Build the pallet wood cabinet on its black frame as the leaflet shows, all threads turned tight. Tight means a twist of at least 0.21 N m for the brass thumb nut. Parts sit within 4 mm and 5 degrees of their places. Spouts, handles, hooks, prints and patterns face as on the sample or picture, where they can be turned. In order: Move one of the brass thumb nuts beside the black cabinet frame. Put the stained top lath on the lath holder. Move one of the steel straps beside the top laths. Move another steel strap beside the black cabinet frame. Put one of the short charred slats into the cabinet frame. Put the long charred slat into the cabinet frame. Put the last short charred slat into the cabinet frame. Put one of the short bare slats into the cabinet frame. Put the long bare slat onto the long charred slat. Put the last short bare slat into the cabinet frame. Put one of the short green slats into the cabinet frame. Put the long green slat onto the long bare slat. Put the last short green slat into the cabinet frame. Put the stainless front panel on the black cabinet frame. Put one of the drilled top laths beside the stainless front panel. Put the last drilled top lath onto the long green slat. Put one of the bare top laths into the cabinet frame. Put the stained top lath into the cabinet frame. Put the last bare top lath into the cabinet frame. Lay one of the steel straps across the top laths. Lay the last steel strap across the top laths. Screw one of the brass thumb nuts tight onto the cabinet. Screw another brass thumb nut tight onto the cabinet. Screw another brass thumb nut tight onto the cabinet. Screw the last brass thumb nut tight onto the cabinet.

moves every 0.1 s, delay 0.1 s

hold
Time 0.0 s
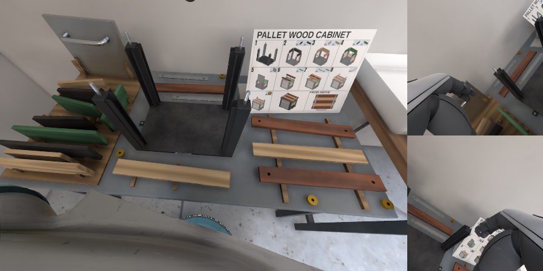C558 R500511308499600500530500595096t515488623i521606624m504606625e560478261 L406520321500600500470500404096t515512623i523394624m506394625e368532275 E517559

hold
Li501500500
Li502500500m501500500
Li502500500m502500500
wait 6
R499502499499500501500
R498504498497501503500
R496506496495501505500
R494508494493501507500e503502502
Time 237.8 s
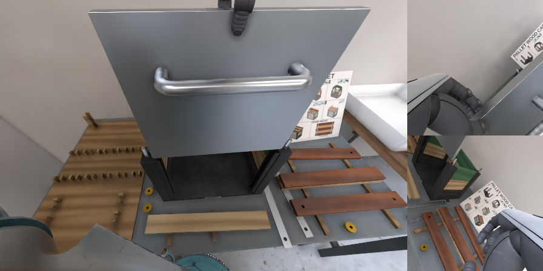C548 R641555257500600500452500588019t517523606i517571607m506544574e623534181 L507510302500600500506500400008t516465625i524442626m506442625e439477295 E520549

L500498500
L499499500
L499500500
L499500500501501500500
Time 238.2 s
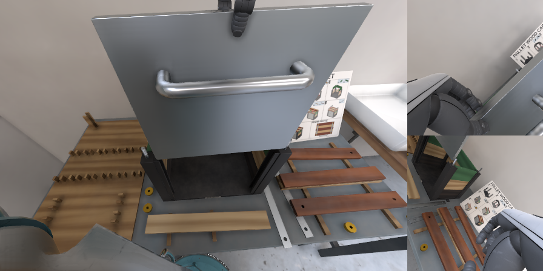C548 R641555257500600500452500588019t517523606i517571607m506544574e623534181 L507510303500600500506500400008t516465625i524442626m506442625e439477295 E520549

L499499500
L499499500
L499499500500501500500
L499499500
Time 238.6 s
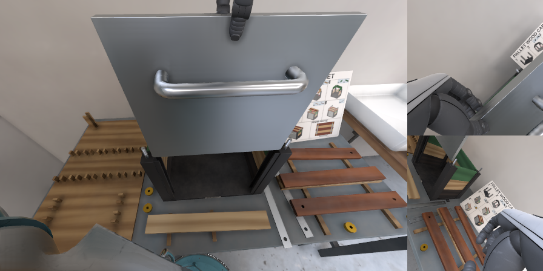C548 R641555257500600500452500588019t517523606i517571607m506544574e623534181 L507511303500600501505501400008t516465625i524442626m506442625e439477295 E520549

hold
L500498499
hold
hold
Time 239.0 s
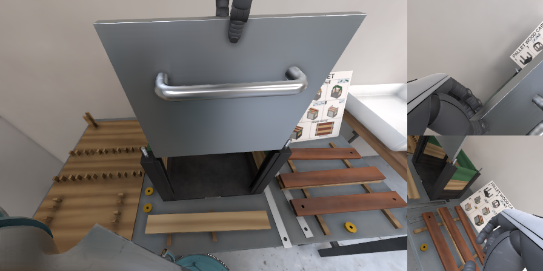C548 R641555257500600500452500588019t517523606i517571607m506544574e623534181 L506511303500600501504501400008t516465625i524442626m506442625e438478295 E520549

hold
hold
L499498499
L499499499
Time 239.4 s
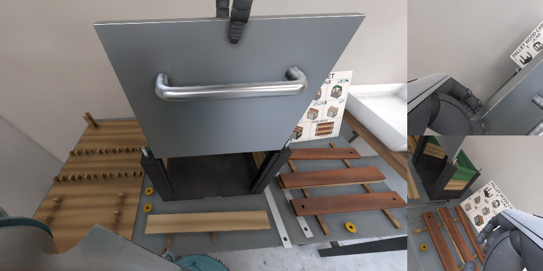C548 R641555257500600500452500588019t517523606i517571607m506544574e623534181 L506512303500600501504501400008t516465625i524442626m506442625e438478295 E520549

L499501499
L500503499
L500503500
L500503500
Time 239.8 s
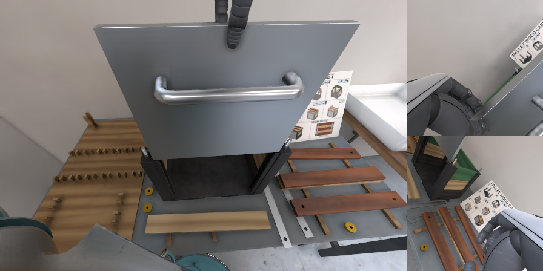C548 R641555257500600500452500588019t517523606i517571607m506544574e623534181 L506513303500600501504501400008t516465625i524442626m506442625e438478296 E520549

L500501499500501500500
L500499499
hold
hold
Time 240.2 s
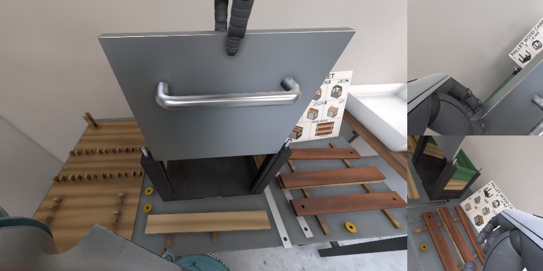C548 R641555257500600500452500588019t517523606i517571607m506544574e623534181 L506515303500600501503501400008t516465625i524442626m506442625e438479296 E520549

L500507500
L500519500
L500533500e500506508
L500542500e501508510
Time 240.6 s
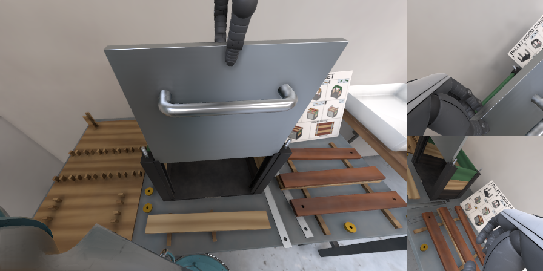C548 R641555257500600500452500588019t517523606i517571607m506544574e623534181 L506519303500600501503501400008t516465625i524442626m506442625e438480298 E520549

L500546499e504510512
L500547499e507512513
L500547499e509512513
L500547499e512513513
